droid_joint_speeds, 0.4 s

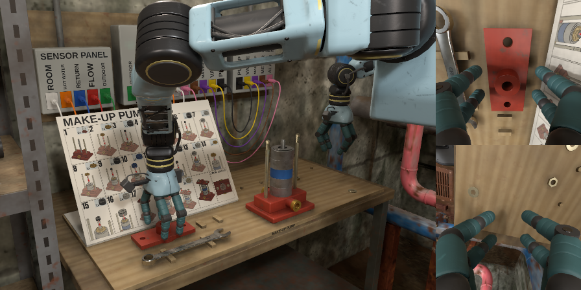R joints 80 82 -107 123 -107 69 -137, 358 -329 126, 1 0 -100, 100 2 1, 33, tips 18 -25 131, 19 25 131, -19 25 132, -19 -24 131. L joints 85 37 -124 79 -87 53 28, 503 240 45, 0 0 -100, 97 -24 0, 67, tips 18 42 131, 19 -41 131, -19 -42 131, -19 42 131. Torso joints 794. Base. Camera -110 757 464, 63 -73 -28, -76 -65 0

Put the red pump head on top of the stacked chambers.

[0.00, 0.00, 0.00, 0.00, 0.00, 0.00, 0.00, 0.71, 0.000, 0.000, 0.000, 0.000, 0.000, 0.000, 0.000, 0.000, 0.000, 0.000, 0.000, 0.000, -0.06, -0.03, 0.00, -0.06, -0.01, -0.03, -0.01, 0.39, 0.000, 0.000, 0.000, 0.000, 0.000, 0.000, 0.000, 0.000, 0.000, 0.000, 0.000, 0.000, 0.000, 0.000, 0.000, 0.000]
